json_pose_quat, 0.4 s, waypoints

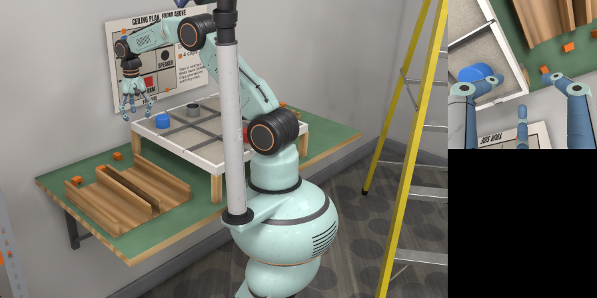R 587 86 186, -2 0 -100, 79 61 -2, 72, tips 0 -44 146, 38 22 147, -38 22 146. Base. Camera -815 957 891, 64 -61 -47, -69 -73 0
{"arm": {"position": [0.587, 0.086, 0.186], "rotation": [0.010, -0.444, -0.896, 0.007], "gripper": 0.072, "thumb": [0.000, -0.044, 0.146], "index": [0.038, 0.022, 0.147], "middle": [-0.038, 0.022, 0.146]}, "base": [0.000, 0.000, 0.000]}

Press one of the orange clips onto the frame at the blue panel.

{"arm": {"position": [0.632, 0.142, 0.117], "rotation": [0.000, -0.585, -0.811, 0.004], "index": [0.039, 0.023, 0.147]}}
